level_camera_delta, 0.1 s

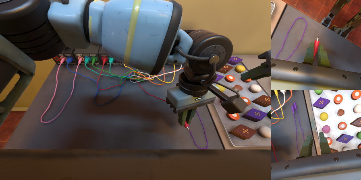R 347 245 221, -1 94 35, 100 1 0, 19. L 151 327 115, 11 94 -32, -96 1 -28, 11. Base. Head 0 55. Camera 429, 0 82 57, 100 0 0

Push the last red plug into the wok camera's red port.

R500500500 L453487522500526501489 B500500500 E500500
